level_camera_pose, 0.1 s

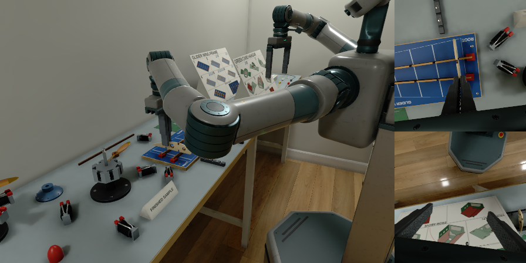R 378 245 1238, 0 100 0, -75 0 -66, 128. L -112 375 777, 0 100 1, -48 0 -88, 3. Base. Camera 433, -1 40 92, 100 2 0
R594561560500600500425500434128 L472594444500600501452500412003 B500500500

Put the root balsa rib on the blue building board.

R595561560500600500425500434128 L472595444500600501452500412000
